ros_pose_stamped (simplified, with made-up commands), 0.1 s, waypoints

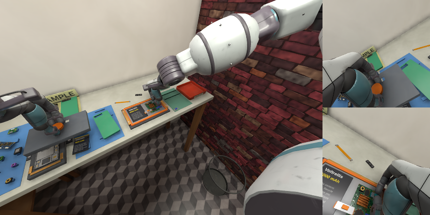R 661 -260 18, 0 0 -100, 99 -11 0, 0, tips 24 43 133, 27 70 135, 8 54 93. L 629 143 118, 2 -3 -100, -100 0 -2, 28, tips 22 -35 153, 34 -83 155, 9 -83 154. Base. Camera 248 -43 429, 60 -38 -70, -53 -85 0
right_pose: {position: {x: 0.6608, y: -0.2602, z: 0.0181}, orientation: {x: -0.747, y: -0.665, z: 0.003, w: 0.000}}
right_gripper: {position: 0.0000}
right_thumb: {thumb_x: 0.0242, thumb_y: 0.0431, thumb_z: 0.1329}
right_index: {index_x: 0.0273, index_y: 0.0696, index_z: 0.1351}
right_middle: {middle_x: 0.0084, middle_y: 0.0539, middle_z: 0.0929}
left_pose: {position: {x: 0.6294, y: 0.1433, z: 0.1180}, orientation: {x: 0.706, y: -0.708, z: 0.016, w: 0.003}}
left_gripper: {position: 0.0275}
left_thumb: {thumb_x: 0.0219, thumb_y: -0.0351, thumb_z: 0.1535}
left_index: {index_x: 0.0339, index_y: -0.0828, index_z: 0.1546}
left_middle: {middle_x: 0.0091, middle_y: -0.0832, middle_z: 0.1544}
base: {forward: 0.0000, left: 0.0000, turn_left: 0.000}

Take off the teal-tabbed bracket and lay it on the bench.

right_pose: {position: {x: 0.6606, y: -0.2602, z: 0.0211}, orientation: {x: -0.747, y: -0.665, z: 0.003, w: 0.000}}
right_thumb: {thumb_x: 0.0242, thumb_y: 0.0475, thumb_z: 0.1318}
right_index: {index_x: 0.0273, index_y: 0.0676, index_z: 0.1340}
right_middle: {middle_x: 0.0084, middle_y: 0.0540, middle_z: 0.0865}
left_pose: {position: {x: 0.6292, y: 0.1433, z: 0.1183}, orientation: {x: 0.706, y: -0.708, z: 0.017, w: 0.003}}
left_gripper: {position: 0.0120}
left_thumb: {thumb_x: 0.0232, thumb_y: -0.0450, thumb_z: 0.1514}
left_index: {index_x: 0.0327, index_y: -0.0767, index_z: 0.1535}
left_middle: {middle_x: 0.0091, middle_y: -0.0790, middle_z: 0.1532}
base: {forward: -0.0005, left: 0.0000, turn_left: 0.000}
